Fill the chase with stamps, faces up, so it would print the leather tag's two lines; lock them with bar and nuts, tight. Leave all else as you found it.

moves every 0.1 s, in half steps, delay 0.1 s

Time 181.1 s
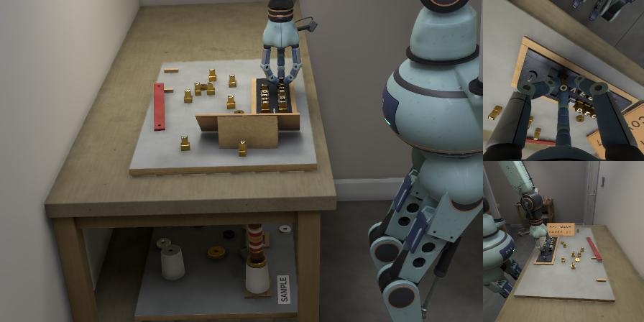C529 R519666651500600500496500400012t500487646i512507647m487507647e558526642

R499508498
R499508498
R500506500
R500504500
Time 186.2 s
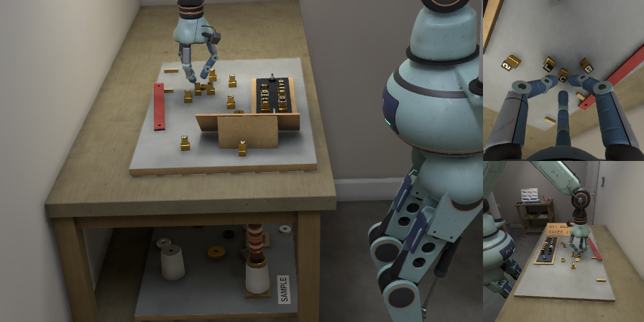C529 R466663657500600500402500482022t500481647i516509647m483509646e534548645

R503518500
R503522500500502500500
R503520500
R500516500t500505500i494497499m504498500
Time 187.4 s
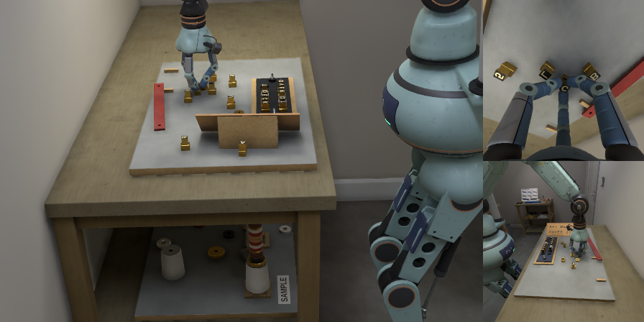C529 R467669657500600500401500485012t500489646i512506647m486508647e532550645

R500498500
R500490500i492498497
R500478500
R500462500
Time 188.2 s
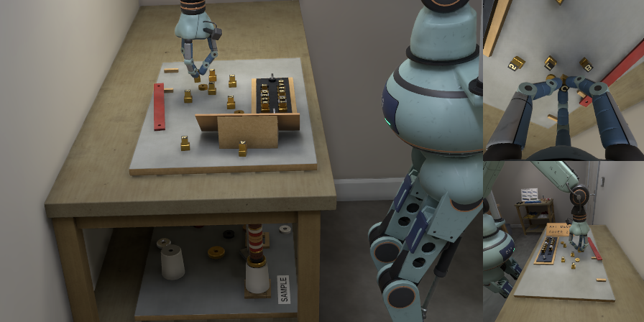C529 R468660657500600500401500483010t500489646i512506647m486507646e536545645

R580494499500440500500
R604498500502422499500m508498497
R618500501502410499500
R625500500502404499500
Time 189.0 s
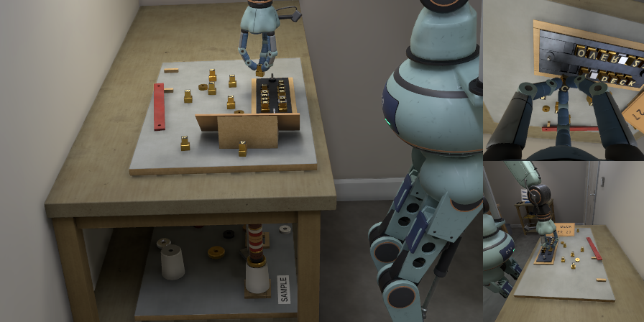C529 R512659656499600500477500403010t500489646i512506647m486507647e561524643

R537516501502470499500
R516524500502488499500
R503526500
R500520500t500503499i491498496
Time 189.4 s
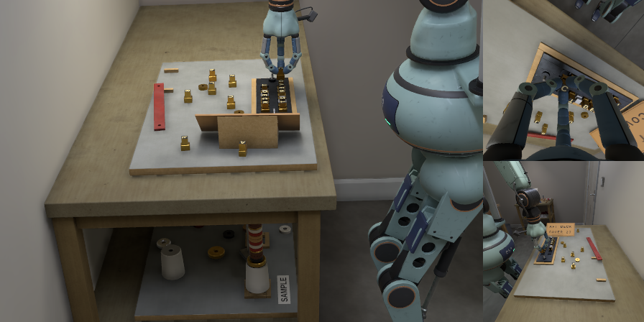C529 R519662656499600500496500400010t500489646i512506647m486507647e561524644

R500512500
R500506500
hold
hold
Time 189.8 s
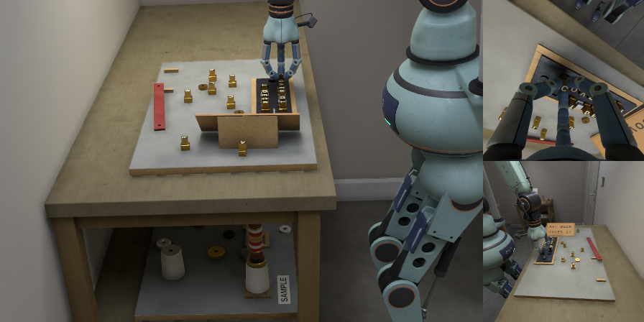C529 R519665656500600500496500400010t500489646i512506647m486507647e558526645

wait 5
R499502498
R499504498
hold
hold
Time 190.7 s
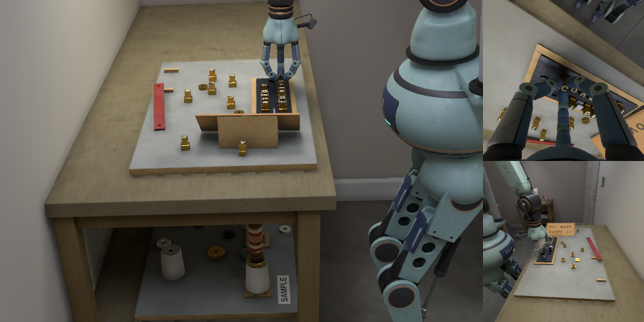C529 R519666656500600500496500400010t500489646i512506647m486507647e558526645

hold
R500504500
R501506502
R500508500
R500508500
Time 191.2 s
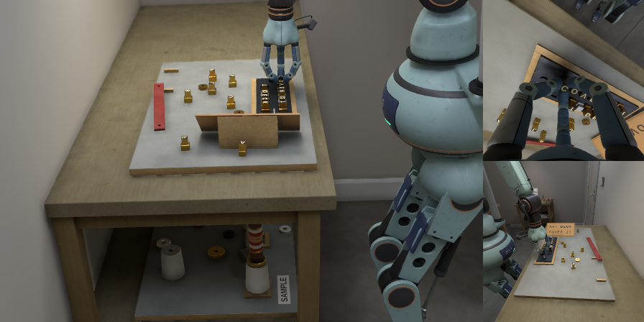C529 R519667656500600500496500400010t500489646i512506647m486507647e557526645

R500506500
hold
R500502500
hold
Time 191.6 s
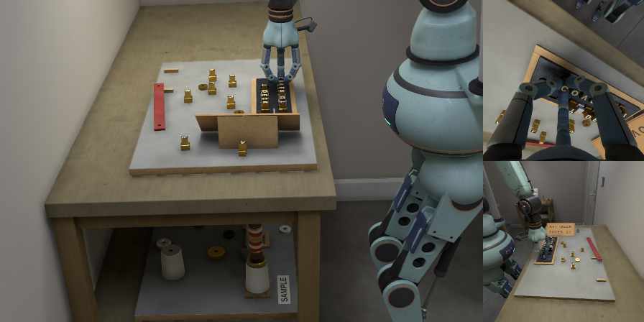C529 R519668656500600500496500400010t500489646i511506647m486507647e556527645

Rt500502499i491498496m508498497
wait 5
Rt500501499i495499498m504499498
Rt500500501i499500500m501500500
Rt500498500i502501500m498501500
Rt500496500i504502500m496502500
Rt500495500i504503500m496503500
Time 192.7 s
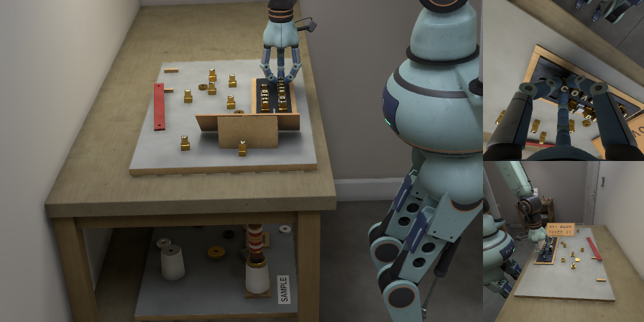C529 R519668656500600500496500400014t500487647i513507647m484508647e556527645

R500500500t500496500
Rt500496500m501500500
hold
R500498500
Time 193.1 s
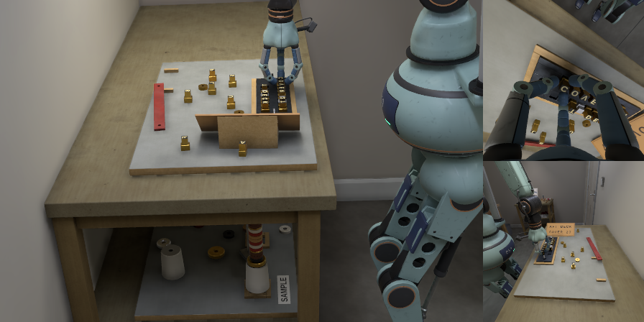C529 R519668656500600500496500400022t500482647i516509647m483509647e556527645

R500496500m501500500
hold
hold
hold
R500488500
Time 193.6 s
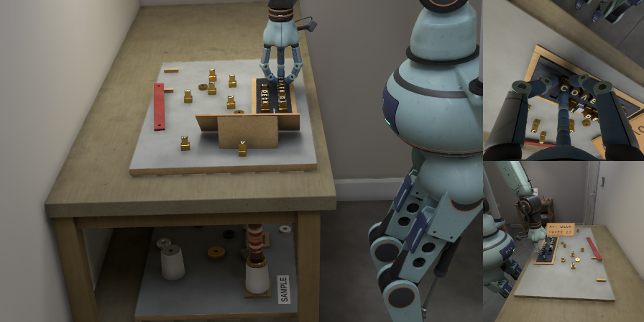C529 R519667656500600500496500400021t500481647i516509647m484509647e557527645

R500472500
R500450500
R500434500
R496432495
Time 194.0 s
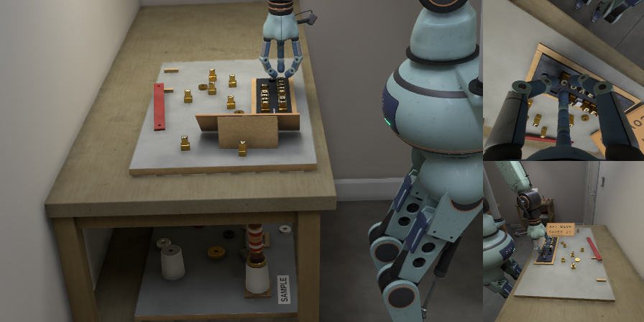C529 R519659656500600500496500400021t500481647i516509647m484509647e565522643

R490442488t500497500i503502500m497502500
R475464466499498498500
R459486448t500497500
R443498428500498500500
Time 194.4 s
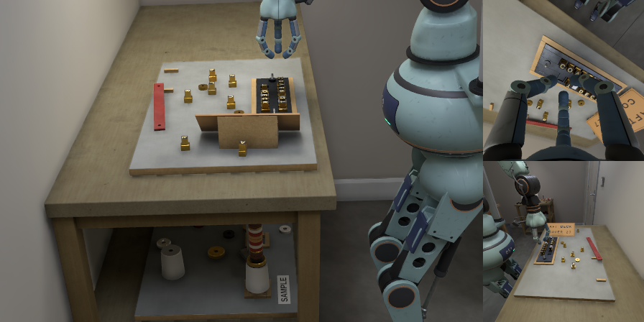C529 R516649651500600500497500400026t500479647i519511647m482511647e569520639

R435500416498498501500
R432500408498496501500
R428500407
R428500407498498501500
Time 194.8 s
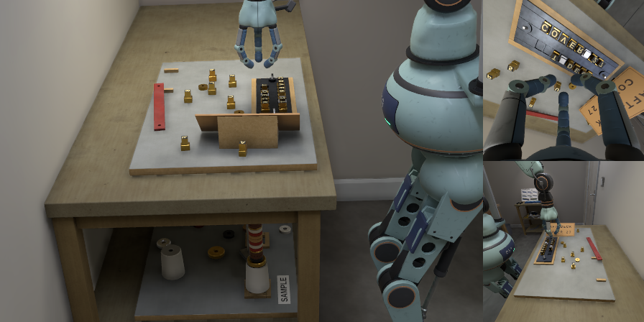C529 R501649633500600501499501400028t500478647i519511647m481511647e560524632

R427500405497496500500
R428500407
R428500407498498501500
R428500407498496501500
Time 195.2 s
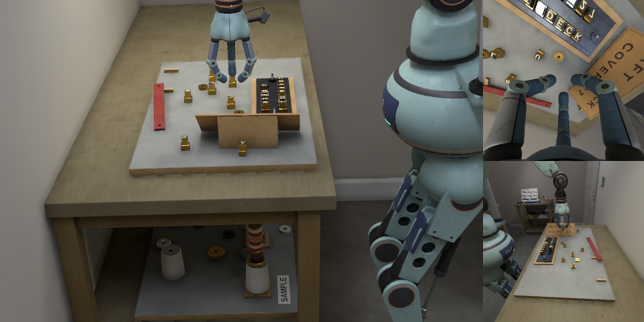C529 R486649613501600500501500400028t500478647i519511647m481511647e550532624

R429500408
R432500411498498501500
R434502414498498501500
R447508432498498501500
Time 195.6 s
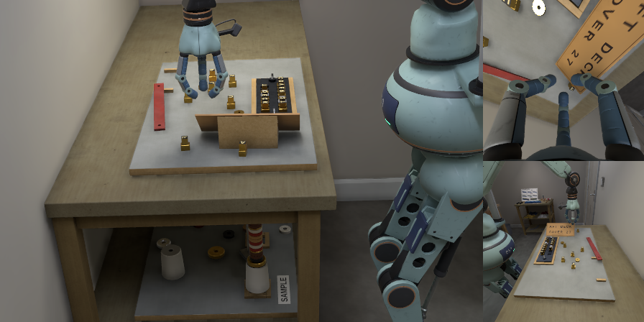C529 R470649594500600500503500400028t500478647i519511647m481511647e540543614

R462516451498498501500
R479532471
R490544488
R496548498
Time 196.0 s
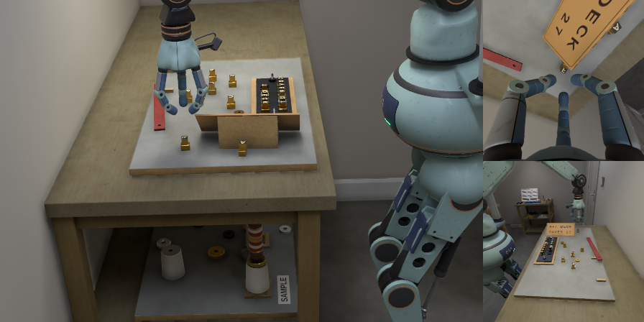C529 R463654584500600500504500400028t500478647i519511647m481511647e534551610

R500546500
R500534500
R500520500
hold
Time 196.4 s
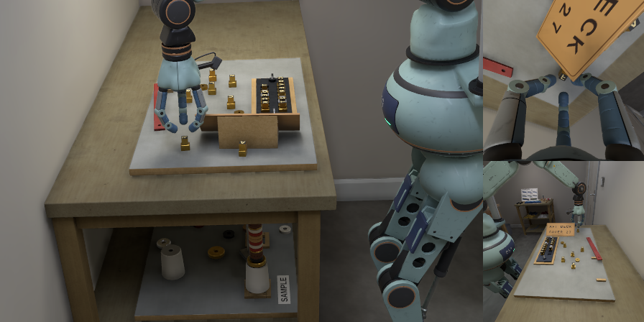C529 R463662584500600500504500400028t500478647i519511647m481511647e532554609

R501504502
hold
hold
hold
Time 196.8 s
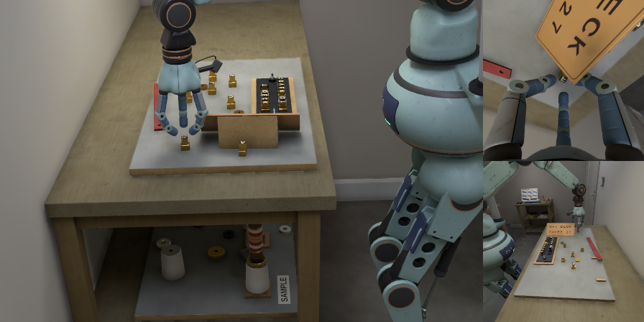C529 R463663584500600500504500400028t500478647i519511647m481511647e532555609

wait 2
R500506500500502500500
R500512500500506500500
R501520502500506500500
R501524502500504500500
R500520500
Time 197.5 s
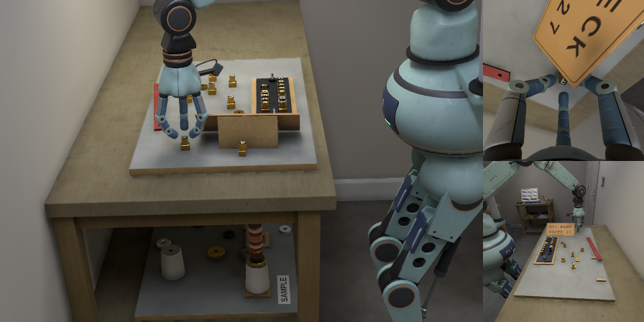C529 R463666584500600500501500400028t500478647i519511647m481511647e531556609

R500514500t500505500i495497500m505497500
R500510500
Rt500505500i494497499
Rt500505500i494497499m505497500
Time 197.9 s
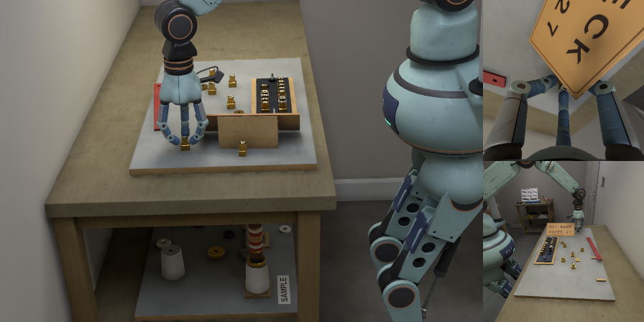C529 R463669584500600500501500400020t500482647i516509647m484509647e530558608

Rt500505500i495497500m505497500
Rt500505500i499499500m505497500
Rt500505500m500500499
R500502500t500503499i494497497m506497497
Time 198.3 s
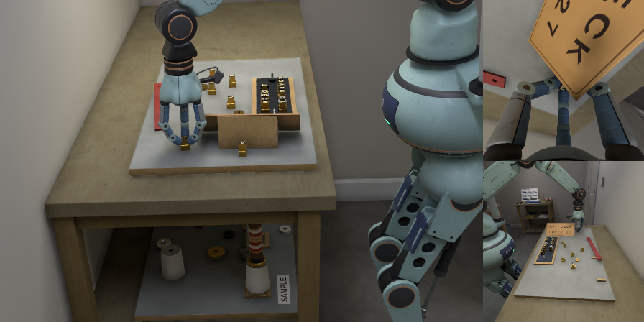C529 R463669584500600500501500400013t500487647i514508648m487507648e530557608

Rt500503498i491495496m508496496
Rm508496496
Rt500502498i492497496
R500492500t500503498
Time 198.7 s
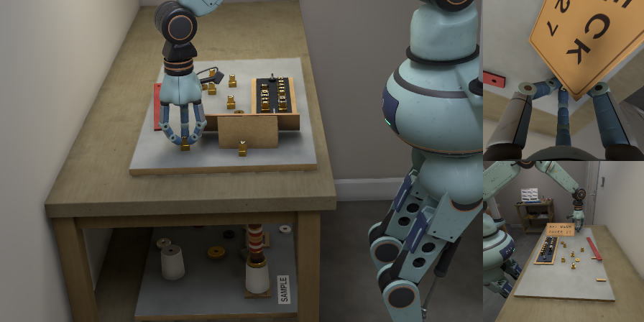C529 R463669584500600500501500400011t500488646i513506647m487506647e530558608

R500480500m508498497
R500458500
R500432500
R504418505
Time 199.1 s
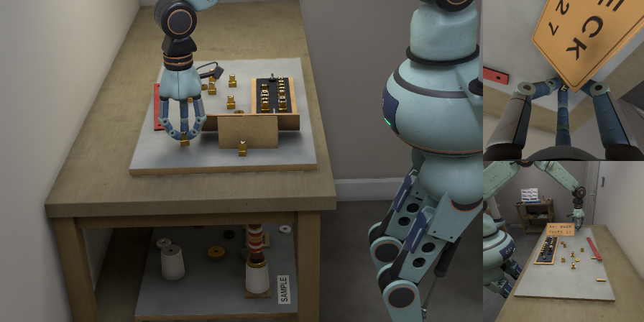C529 R463663584500600500501500400011t500488646i512506647m487506647e533553609

R510416515m509498496
R522432533
R538458559
R554480580i492499497m509499496
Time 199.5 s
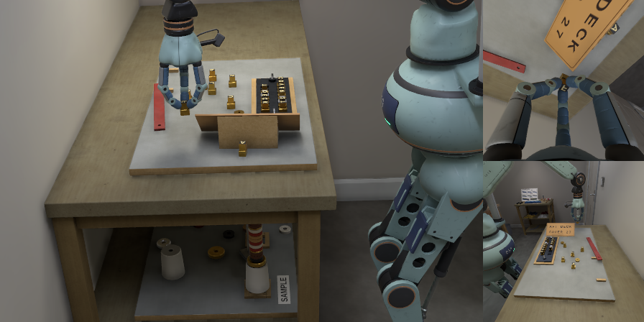C529 R465648588500600500501500400011t500488646i513506647m487506647e538545612

R563492595
R569498602t500502499
R570500606
R570500606
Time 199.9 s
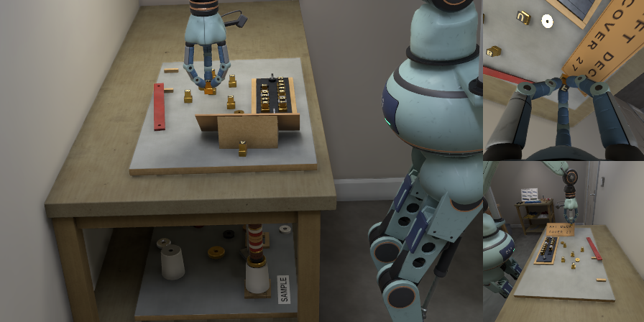C529 R480646610500600499501499400011t500488646i513506647m487507647e551531625

R571500605i491499496
R570500603
R570502603
R567510600
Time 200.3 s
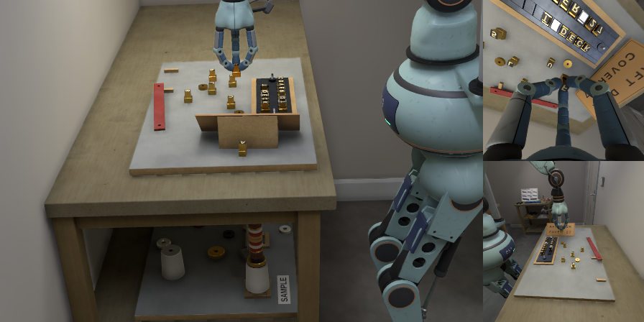C529 R496646632500600499501499400011t500488646i512507647m487507647e561523635

R558522589503500500500
R543538568
R527554542t500501500
R512560521
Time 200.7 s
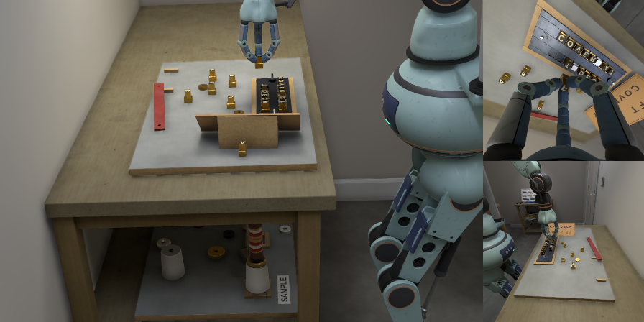C529 R507652649499600499501499400011t500488646i512507647m487507647e562523641

R504558507
R501548502502500499500
R500530500
R500514500
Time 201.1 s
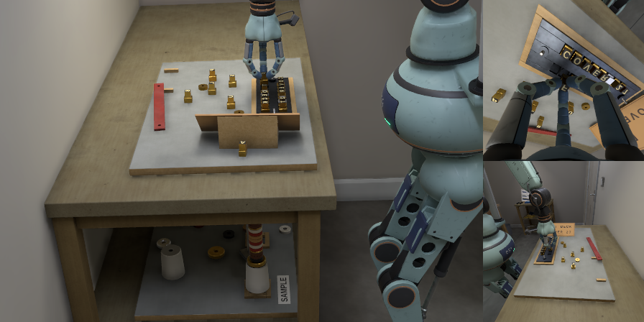C529 R508664651500600500501500400011t500488646i512507647m487507647e554528642

R500506500
hold
hold
hold
hold
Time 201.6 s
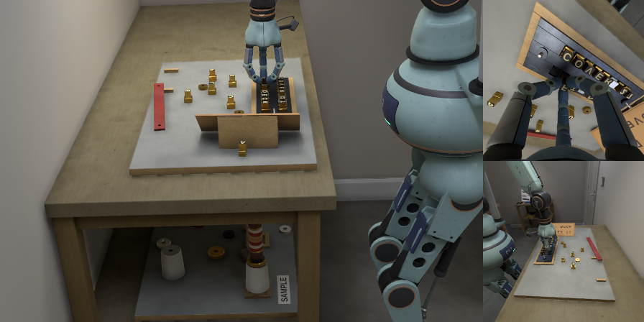C529 R508665651500600500501500400011t500488646i512507647m487507647e554528642

hold
R502502499
R503504500
R501504502
hold
R500502500
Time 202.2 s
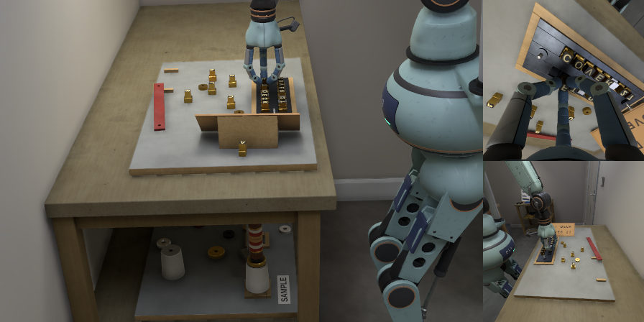C529 R509665651500600500501500400011t500488646i512507647m487507647e553529642

hold
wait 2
R500502500
R500504500
R500506500
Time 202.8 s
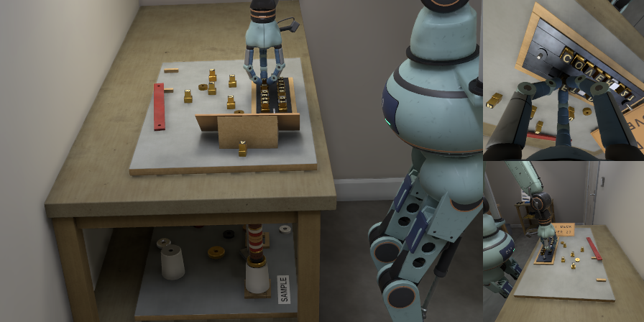C529 R509666651500600500501500400011t500488646i512507647m487507647e553529642

R501508502
R500506500
R500504500
hold
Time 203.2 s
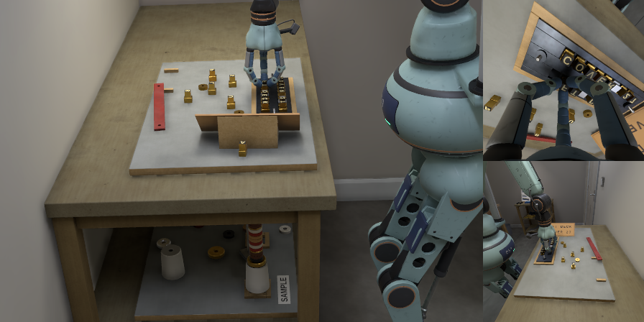C529 R509667651500600500501500400011t500488646i512507647m487507647e552530643

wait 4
Rt500500499i495499498m505499498
Rt500501500i499500500m501500500
Rt500498500i502501500m498501500
Rt500496500i504502500m496502500
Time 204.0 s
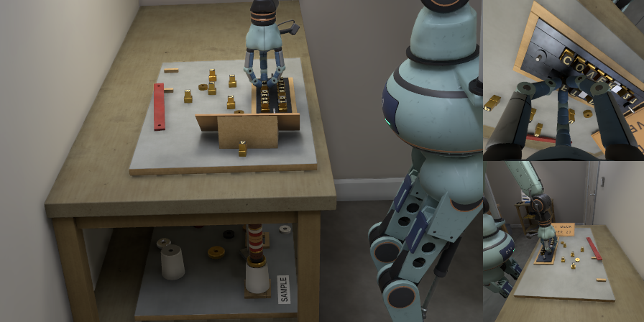C529 R509667651500600500501500400012t500488646i513507647m486507647e552530643

Rt500495500i504502500m497502500
hold
Rt500497501i501501500m499501500
hold
R500498500
